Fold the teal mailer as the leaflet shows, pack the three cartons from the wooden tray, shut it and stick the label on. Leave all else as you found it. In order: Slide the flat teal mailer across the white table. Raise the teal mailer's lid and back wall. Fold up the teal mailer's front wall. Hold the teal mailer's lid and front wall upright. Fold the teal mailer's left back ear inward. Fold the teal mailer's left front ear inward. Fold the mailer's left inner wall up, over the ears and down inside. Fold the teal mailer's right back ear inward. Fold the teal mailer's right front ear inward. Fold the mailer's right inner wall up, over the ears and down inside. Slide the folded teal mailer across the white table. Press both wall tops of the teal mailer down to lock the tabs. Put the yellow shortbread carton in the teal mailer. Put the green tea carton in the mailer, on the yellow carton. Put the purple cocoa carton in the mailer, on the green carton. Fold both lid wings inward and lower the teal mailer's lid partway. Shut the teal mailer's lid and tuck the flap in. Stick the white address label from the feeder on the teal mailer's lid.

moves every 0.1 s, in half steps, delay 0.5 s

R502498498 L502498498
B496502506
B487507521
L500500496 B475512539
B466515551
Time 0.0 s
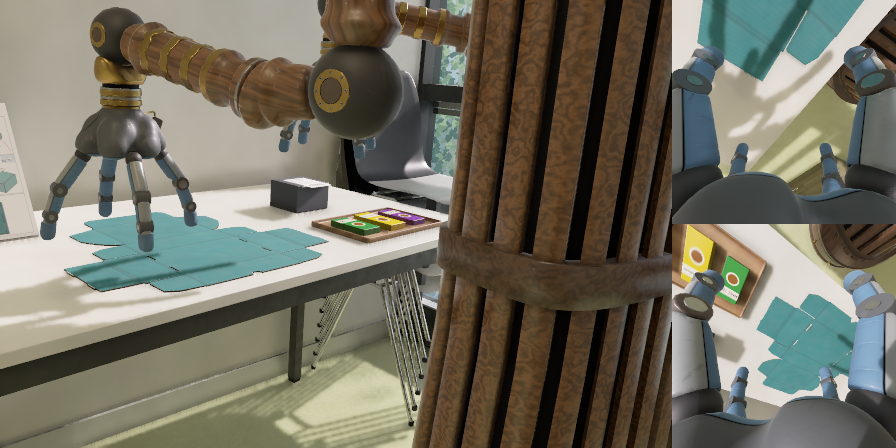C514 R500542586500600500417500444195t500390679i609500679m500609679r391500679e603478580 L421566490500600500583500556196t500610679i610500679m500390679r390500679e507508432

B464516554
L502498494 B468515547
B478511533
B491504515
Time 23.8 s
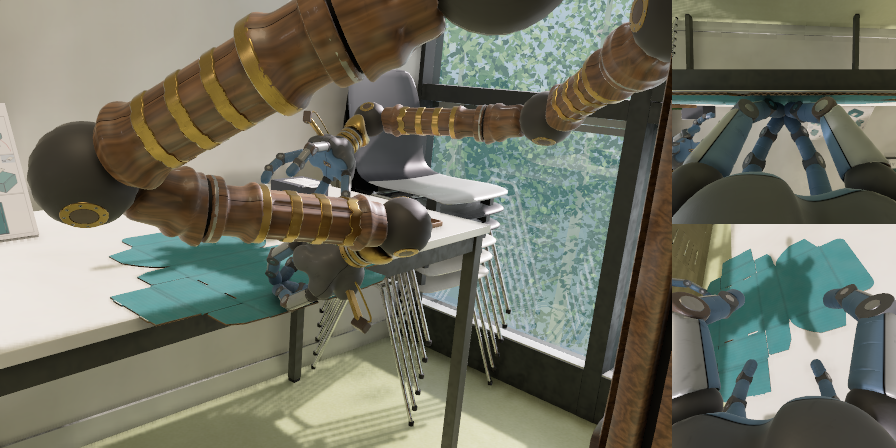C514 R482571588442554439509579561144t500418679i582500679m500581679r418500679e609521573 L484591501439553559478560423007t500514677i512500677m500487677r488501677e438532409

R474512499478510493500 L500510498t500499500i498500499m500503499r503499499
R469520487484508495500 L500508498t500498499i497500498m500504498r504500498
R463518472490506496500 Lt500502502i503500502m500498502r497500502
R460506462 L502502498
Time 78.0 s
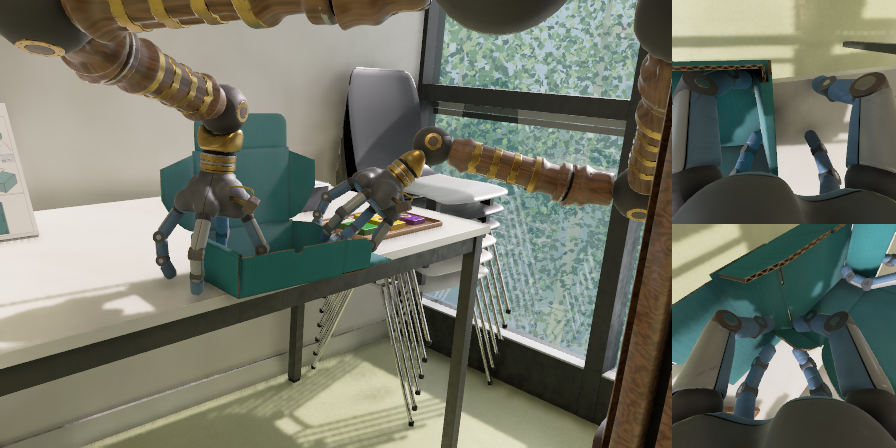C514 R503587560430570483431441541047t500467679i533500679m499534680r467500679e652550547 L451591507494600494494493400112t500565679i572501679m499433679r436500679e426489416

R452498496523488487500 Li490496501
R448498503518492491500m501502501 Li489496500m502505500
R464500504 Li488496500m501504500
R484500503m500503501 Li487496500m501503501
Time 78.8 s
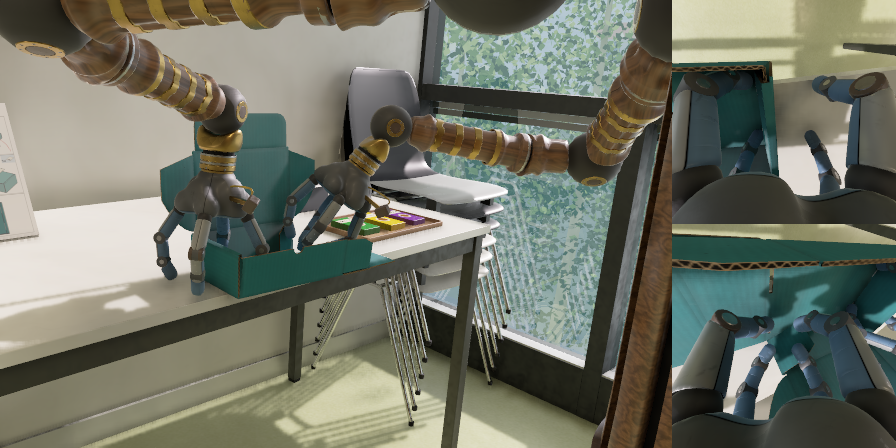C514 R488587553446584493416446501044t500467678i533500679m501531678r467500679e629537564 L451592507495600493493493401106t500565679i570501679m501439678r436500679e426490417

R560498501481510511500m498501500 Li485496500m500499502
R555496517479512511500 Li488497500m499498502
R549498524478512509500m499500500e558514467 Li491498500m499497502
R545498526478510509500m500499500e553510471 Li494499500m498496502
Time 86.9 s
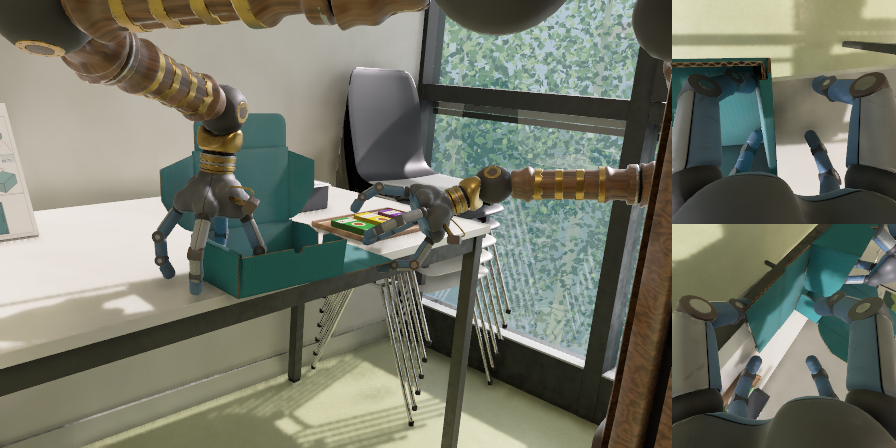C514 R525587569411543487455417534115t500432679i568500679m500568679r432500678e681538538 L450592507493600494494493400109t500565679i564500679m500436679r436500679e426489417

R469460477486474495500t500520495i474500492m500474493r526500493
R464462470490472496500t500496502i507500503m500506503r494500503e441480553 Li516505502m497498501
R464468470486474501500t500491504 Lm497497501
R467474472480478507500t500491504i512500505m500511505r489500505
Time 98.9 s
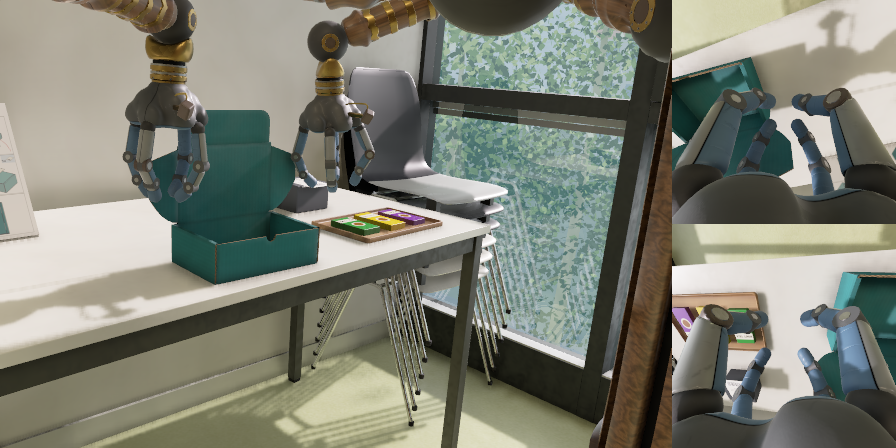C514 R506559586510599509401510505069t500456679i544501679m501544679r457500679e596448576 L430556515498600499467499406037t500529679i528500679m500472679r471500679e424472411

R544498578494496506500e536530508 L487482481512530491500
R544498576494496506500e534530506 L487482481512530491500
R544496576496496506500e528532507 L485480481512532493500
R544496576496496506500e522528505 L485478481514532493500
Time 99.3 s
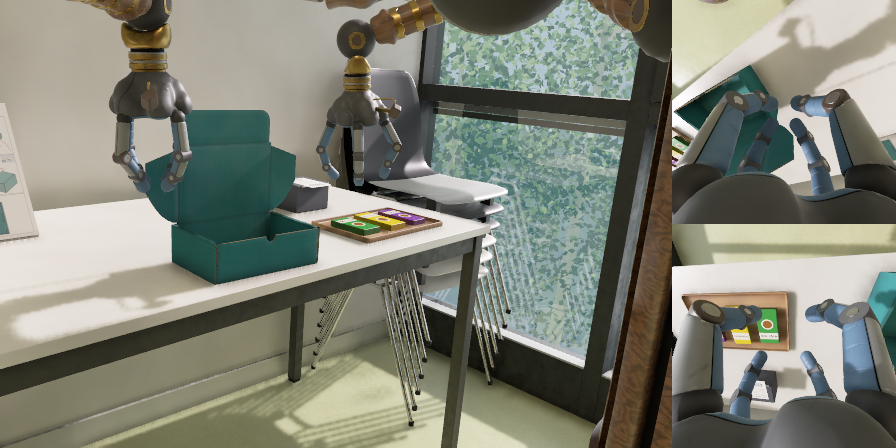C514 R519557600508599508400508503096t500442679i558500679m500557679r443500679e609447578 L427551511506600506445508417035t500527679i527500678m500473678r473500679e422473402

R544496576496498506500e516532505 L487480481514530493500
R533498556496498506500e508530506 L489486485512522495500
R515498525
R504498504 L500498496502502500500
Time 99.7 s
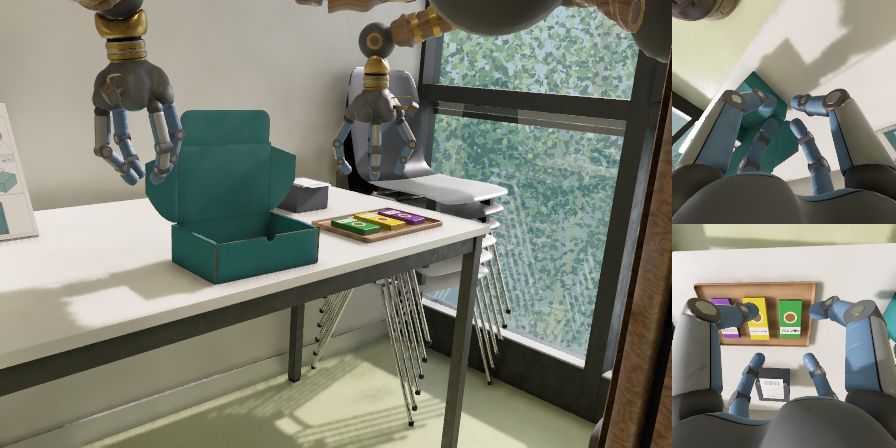C514 R528557618504600503400504500100t500440679i560500679m500560679r441500679e618453579 L424547508514598513428519434036t500528679i528500679m500472679r473500679e421476394

hold
hold
hold
hold
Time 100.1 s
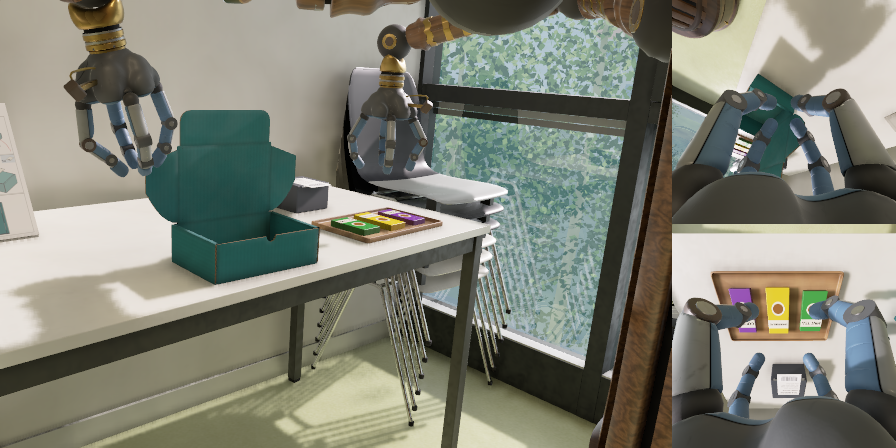C514 R535557630500600499400500498100t500440679i560500679m500560679r441500679e622457580 L422544505519596518419526448036t500528679i528500679m500472679r473500679e420479388

R498498496
hold
hold
hold
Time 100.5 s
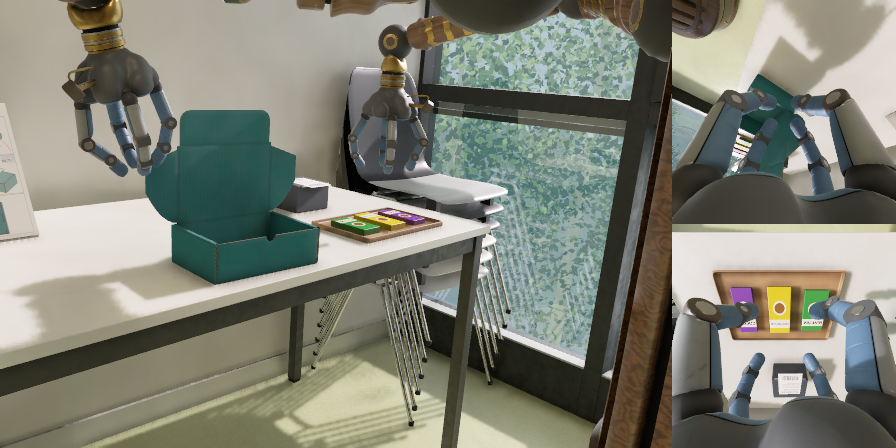C514 R535557630500600500400500498100t500440679i560500679m500560679r441500679e622457580 L422544505519596518418526448036t500528679i528500679m500472679r473500679e420479388

R498532506t500499500i501500500m500501500r498500500
R497566514
R495582518500498500500r499500500e464558510
R497574518
R498542508
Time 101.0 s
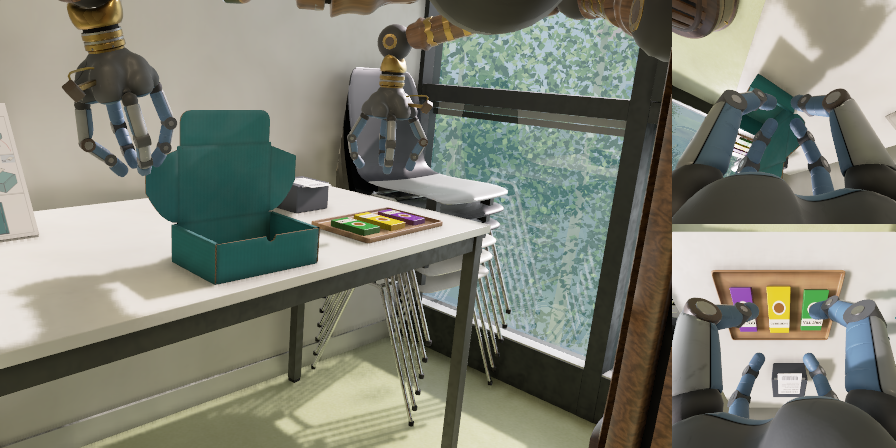C514 R534557630500600500400500498100t500440679i560500679m500560679r441500679e622457580 L422544505519596518418526448036t500528679i528500679m500472679r473500679e420479388

hold
R502496498
hold
R500504498
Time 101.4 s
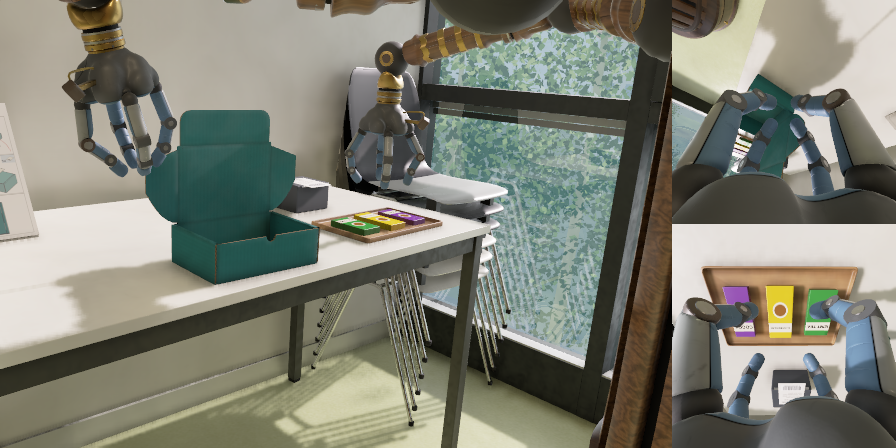C514 R533571634500600499400500497101t500439679i560500679m500560679r439500679e617468582 L422544505519596518419526448036t500528679i528500679m500472679r473500679e420479388

R502536500
R504568502e478548503
R502568500e478546503
R500548498e480534501
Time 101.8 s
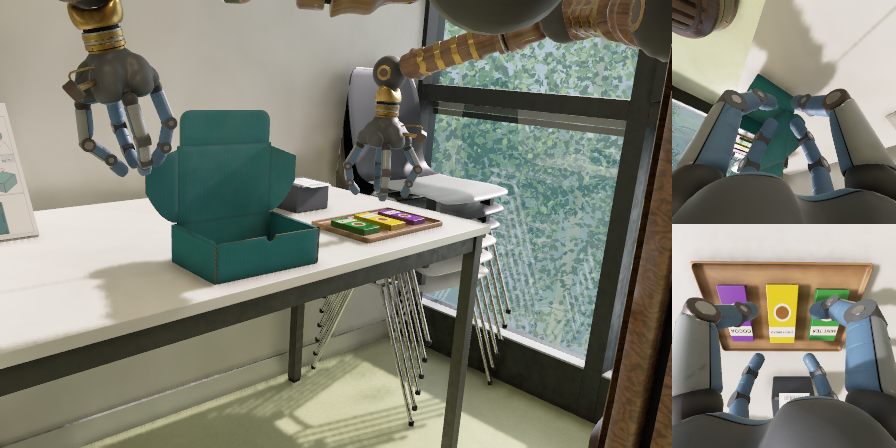C514 R533574635500600500400500497101t500439679i560500679m500560679r439500679e617469582 L422544505519596518418526448036t500528679i528500679m500472679r473500679e420479388

R502534496
R502522498
R502510498
hold
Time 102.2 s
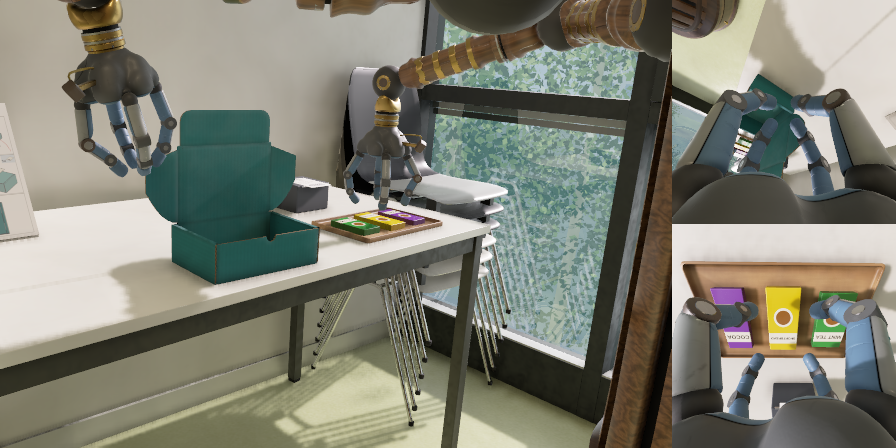C514 R533584635500600499400500497101t500439679i560500679m500560679r439500679e615476582 L422544505519596518419526448036t500528679i528500679m500472679r473500679e420479388

R500498498
Rt500503500i497500500m500497500r503500500
Rt500505500i495500500m500495500r505500500
Rt500505500i495500500m500495500r505500500
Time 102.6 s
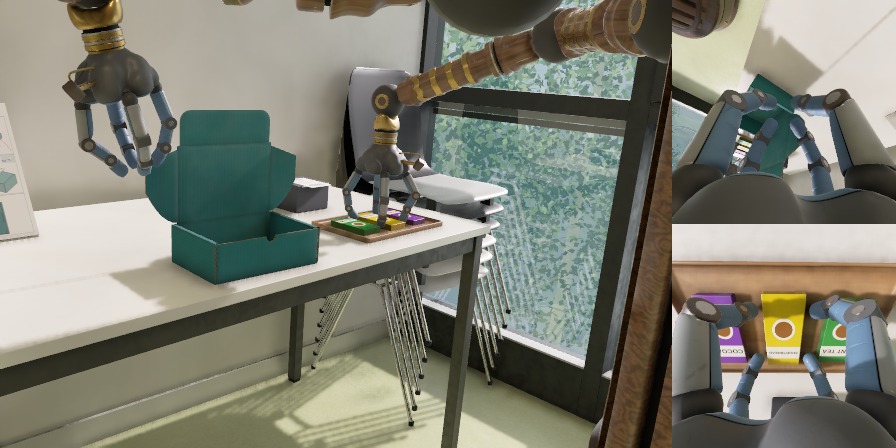C514 R533591635500600499400500497101t500439679i560500679m500560679r439500679e614479582 L422544505519596518419526448036t500528679i528500679m500472679r473500679e420479388

Rt500505500i494500500m500495500r506500500
Rt500505500i494500500m500495500r506500500
Rt500505500i494500500m500495500r506500500
Rt500505500i494500500m500495500r506500500
Rt500501500i499500500m500495500r501500500
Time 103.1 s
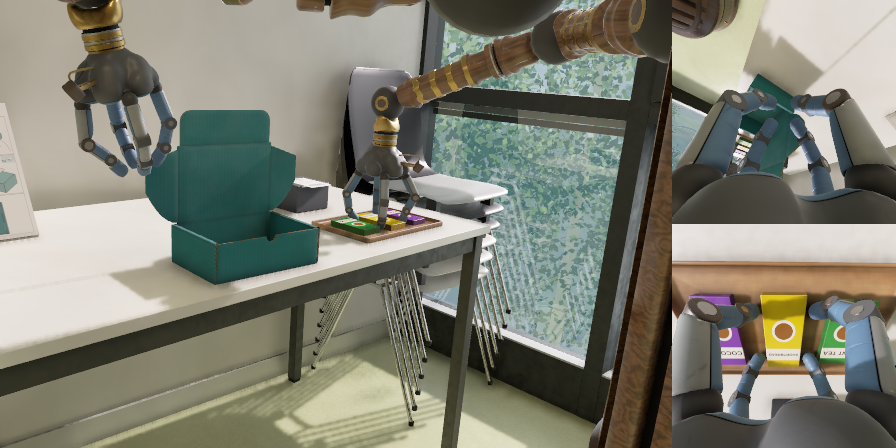C514 R533592635500600500400500497095t500443679i557500679m500557679r442500679e614480582 L422544505519596518419526448036t500528679i528500679m500472679r473500679e420479388

Rt500503499i496499499m500496499r504501499
Rt500506498i491499497m499492497r509501497
Rt500509497i486499496m499488496r513501496
hold
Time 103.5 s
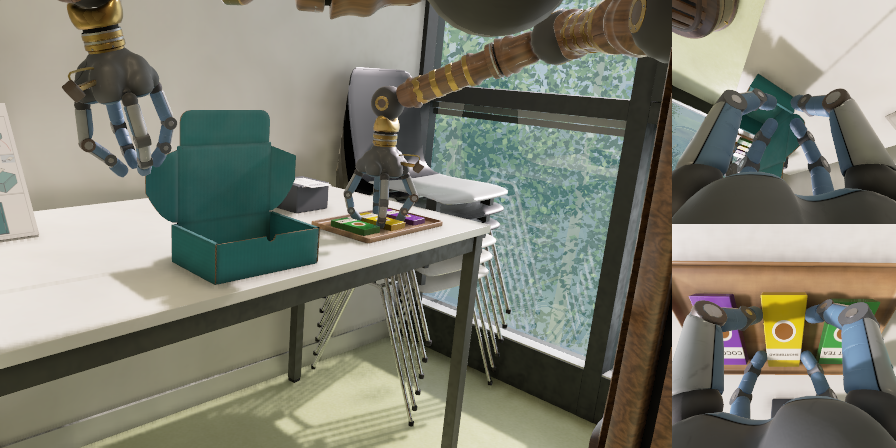C514 R533592635500600500400500497083t500449679i551501679m500552679r449500679e614479582 L422544505519596518419526448036t500528679i528500679m500472679r473500679e420479388

Ri489497497m498491498
Rm497491498r510503497
hold
Ri489495497
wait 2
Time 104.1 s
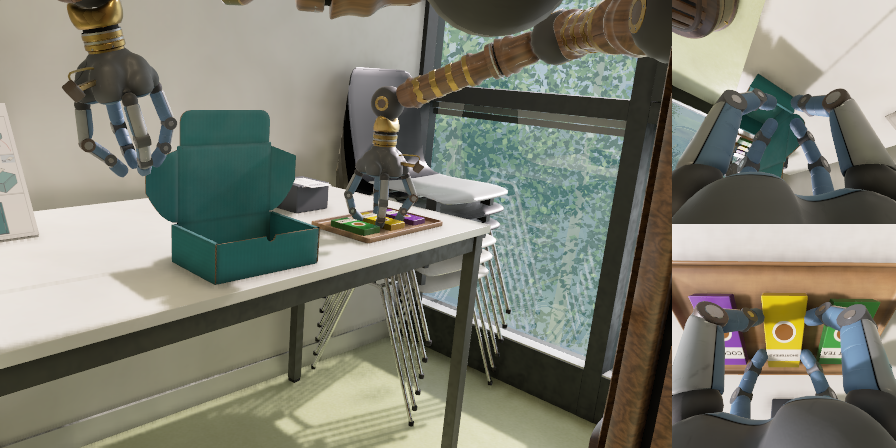C514 R533592635500600500400500497078t500451678i548502679m502548678r452498678e614480582 L422544505519596518419526448036t500528679i528500679m500472679r473500679e420479388

Rm496491497r510504497
R500488498
R500470498i489494496r510505497
R500448492
R495426484500502500500e500458500
R482430461i490493497m495492498e500454498
R466456428500502500500e492462498
R455478408e484474499 L500500498
R451482404500504500500e478480499
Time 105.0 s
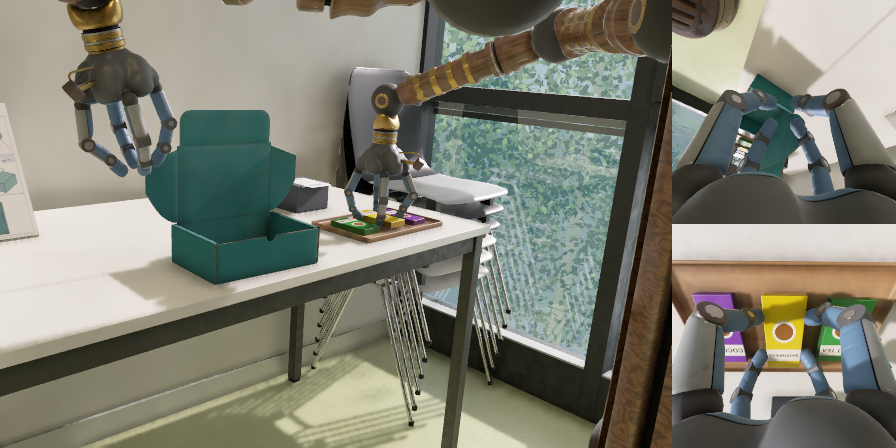C514 R533588635500600500400500497078t500451678i548502678m502548678r452498678e616476582 L422544505519596518419526448036t500528679i528500679m500472679r473500679e420479388

R453484402e474484499
R455482402498502500500i490492497m494492498r510506497e472480497
R455482404498502500500e466482498
R453482404498504500500e462488498
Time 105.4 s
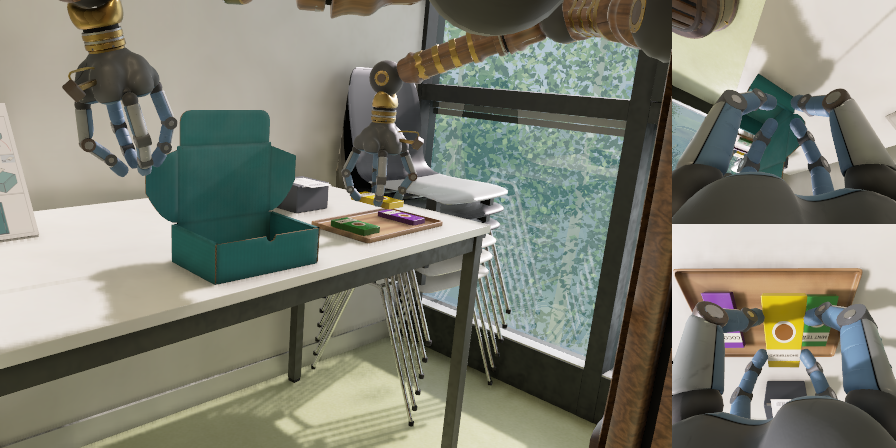C514 R528576624500600500400500499078t500451678i548501678m502548678r452498678e617466581 L422544505519596518419526448036t500528679i528500679m500472679r473500679e420479388

R453484402e456486496
R455484404498502500500
R449484408498502500500
R440488417500502500500e434500493
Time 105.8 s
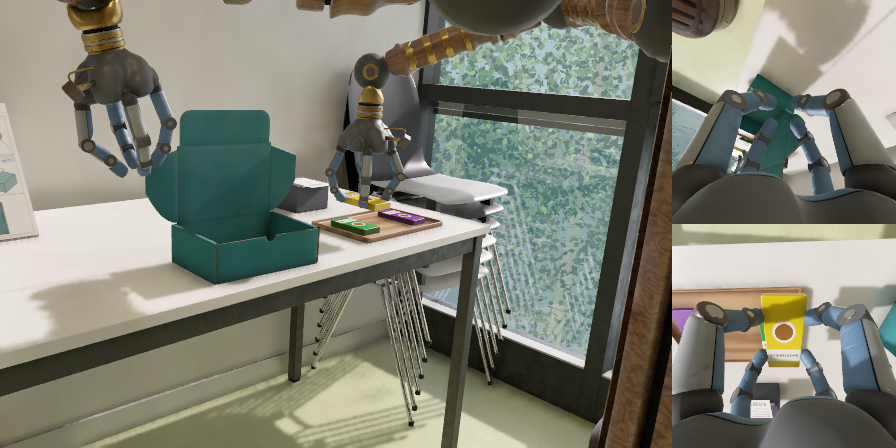C514 R519573603500600501400500501078t500451678i548501678m502548678r452499678e612460581 L422544505519596518419526448036t500528679i528500679m500472679r473500679e420479388

R430494423e419504490
R422496426498500500500e417512488
R420498430m493492497r510507497e413516484
R421498432e413516480
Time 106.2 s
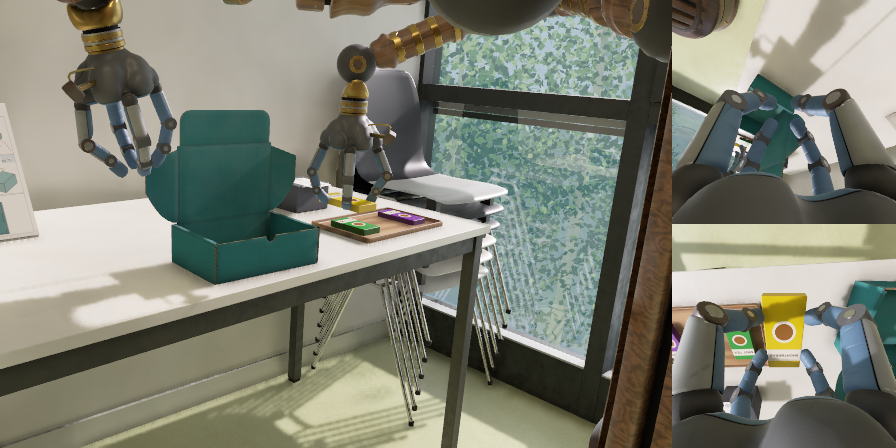C514 R509569581500600500400500504078t500451678i548501678m502548678r452499678e603456579 L422544505519596518419526448036t500528679i528500679m500472679r473500679e420479388

R421498432e413518476
R419500434e413520472
R413506444e412526468
R410514456e410538464
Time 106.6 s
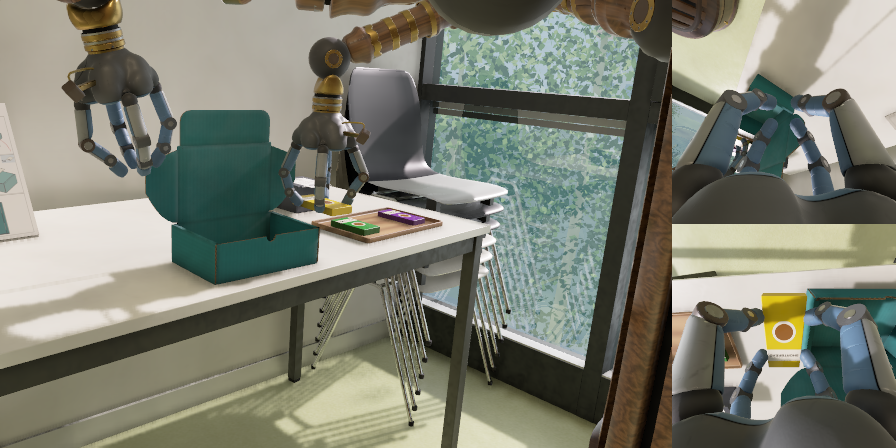C514 R493568564500600500400500505078t500451678i548501678m502548678r452499678e586456576 L422544505519596518419526448036t500528679i528500679m500472679r473500679e420479388

R431516471m492492498e430534469
R469508487e469520485
hold
R506496502
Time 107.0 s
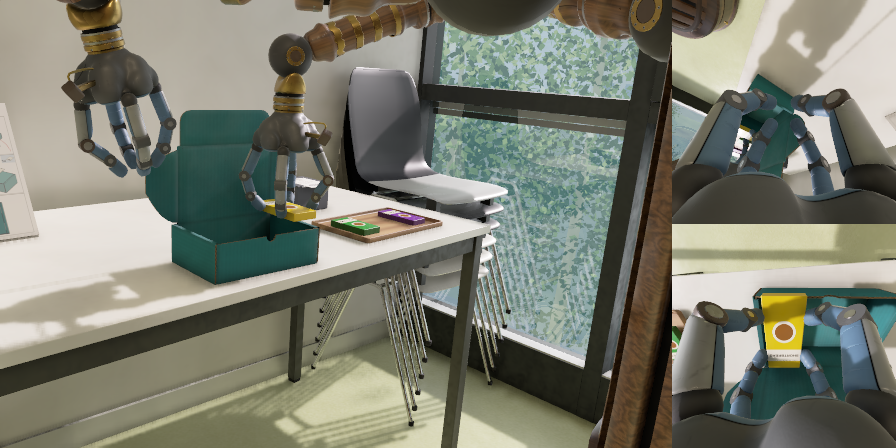C514 R475569549501600500400501504078t500451678i548501678m502548678r452499678e567460569 L422544505519596518419526448036t500528679i528500679m500472679r473500679e420479388

hold
hold
hold
R504498502
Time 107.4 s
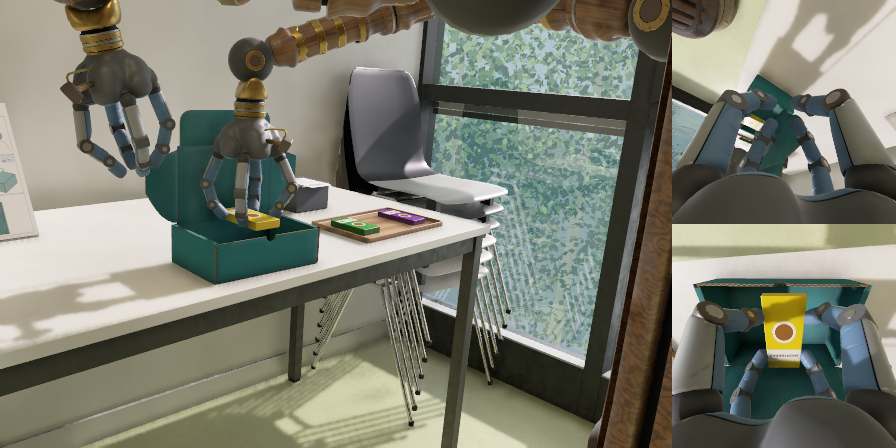C514 R463572544501600500400501504078t500451678i548501678m501548678r452499678e559464565 L421544505519596518419526448036t500528679i528500679m500472679r473500679e420479388

R504498502
hold
hold
hold
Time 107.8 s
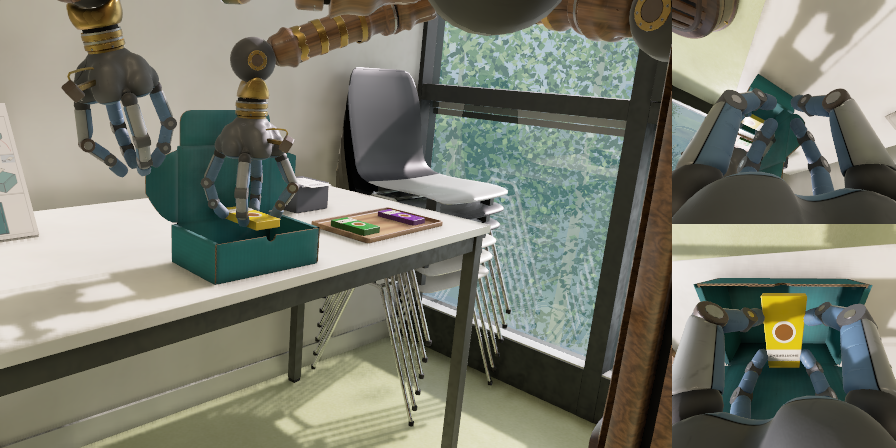C514 R463572544500600500400500504078t500451678i548501678m501548678r452499678e559464565 L422544505519596518419526448036t500528679i528500679m500472679r473500679e421479388

R502534502
R500570504e482550495
R500582504e480558493
R500572504e484550493
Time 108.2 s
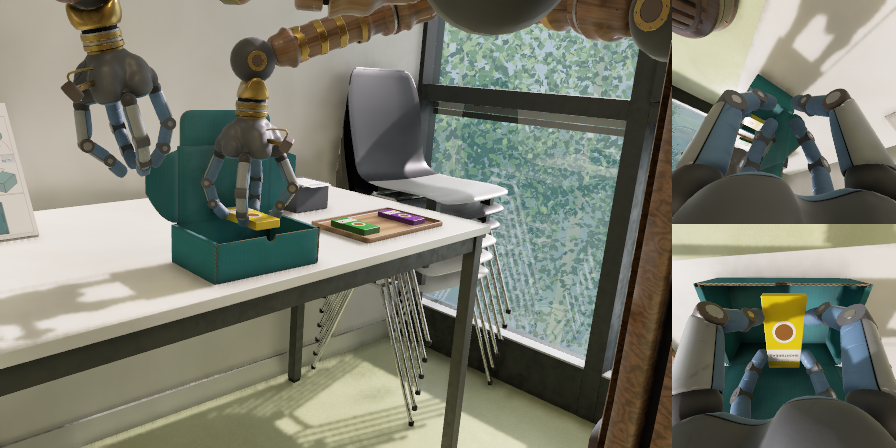C514 R463572544500600500400500504078t500451678i548501678m501548678r452499678e559464565 L422544505519596518419526448036t500528679i528500679m500472679r473500679e420479388

R502550502
R502528500t500505499i492496498m496493499r507504498
R502512500t500502500i497498500m498498500r502502500
R502502500t500499500i501500500m500501500r499500500
